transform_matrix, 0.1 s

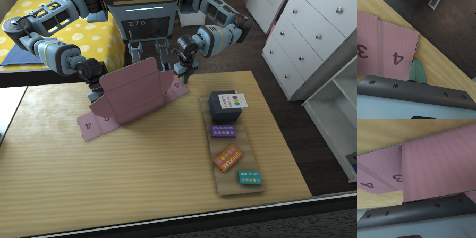R 603 -216 23, 53 20 -83, -34 94 1, 3. L 459 148 12, 0 0 -100, -35 94 1, 0. Base. Camera 1057 -26 653, -50 12 -86, 21 98 2
right matrix: -0.778 -0.344 0.526 0.603 -0.281 0.939 0.198 -0.216 -0.561 0.006 -0.828 0.023; gripper: 0.003
left matrix: -0.936 -0.351 -0.003 0.459 -0.351 0.936 0.005 0.148 0.001 0.006 -1.000 0.012; gripper: 0.000
base: 0.000 0.000 0.000

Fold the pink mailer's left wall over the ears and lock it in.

right matrix: -0.776 -0.343 0.530 0.606 -0.278 0.939 0.201 -0.218 -0.566 0.008 -0.824 0.015; gripper: 0.000
left matrix: -0.936 -0.352 0.002 0.464 -0.352 0.936 -0.003 0.142 -0.001 -0.004 -1.000 0.012
